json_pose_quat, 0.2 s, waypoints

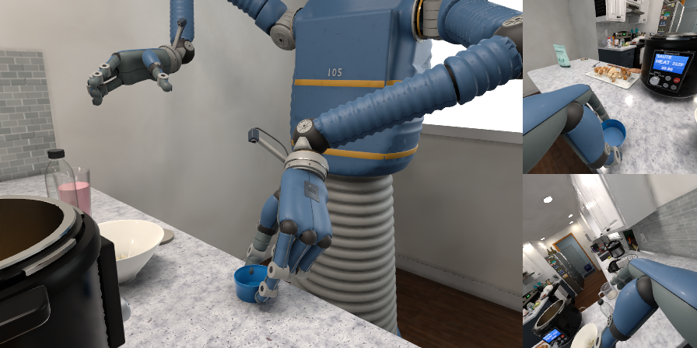R 718 -277 1274, 51 73 -46, 82 -57 2, 154, tips 26 -17 196, 37 167 199, 7 168 200, -22 168 194. L 787 262 941, 40 -25 -88, -54 -84 0, 44, tips 26 -25 198, 26 -118 200, 11 -72 101, -19 -69 90. Camera 1221 672 1306, -70 -66 -27, -68 73 0
{"right": {"position": [0.718, -0.277, 1.274], "rotation": [0.235, -0.753, -0.403, -0.464], "gripper": 0.154, "thumb": [0.026, -0.017, 0.196], "index": [0.037, 0.167, 0.199], "middle": [0.007, 0.168, 0.200], "ring": [-0.022, 0.168, 0.194]}, "left": {"position": [0.787, 0.262, 0.941], "rotation": [0.067, 0.932, -0.271, 0.232], "gripper": 0.044, "thumb": [0.026, -0.025, 0.198], "index": [0.026, -0.118, 0.200], "middle": [0.011, -0.072, 0.101], "ring": [-0.019, -0.069, 0.090]}}

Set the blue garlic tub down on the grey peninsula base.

{"right": {"rotation": [0.234, -0.753, -0.403, -0.464]}, "left": {"position": [0.787, 0.261, 0.940], "gripper": 0.029, "thumb": [0.027, -0.038, 0.197], "index": [0.028, -0.105, 0.198]}}
